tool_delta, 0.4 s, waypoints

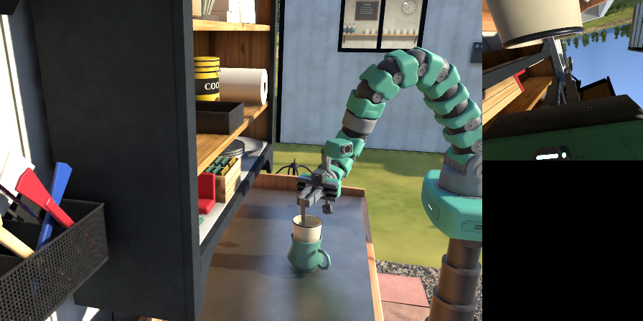R 161 406 933, -51 6 -86, 86 1 -51, 12. Camera 613, 0 31 95, 100 0 0

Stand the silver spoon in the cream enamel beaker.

R521500500500500500488
